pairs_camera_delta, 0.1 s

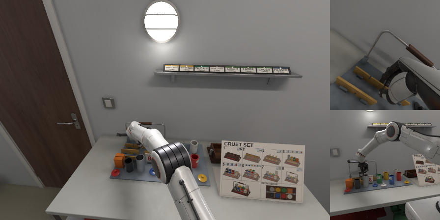R -172 257 1044, 1 84 54, 8 -54 84, 12, tips 22 50 176, 34 83 178, 9 84 178, -14 57 94, -30 56 85. Base. Camera 784, 0 -87 -49

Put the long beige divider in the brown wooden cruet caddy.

position x=+0 y=+0 z=+0 grip=-7 thumb thumb_x=+0 thumb_y=+2 thumb_z=+0 index index_x=+0 index_y=-6 index_z=+0 middle middle_x=+0 middle_y=-5 middle_z=+0 little little_x=+0 little_y=+0 little_z=+0 | base forward=+0 left=+0 turn_left=+0.0
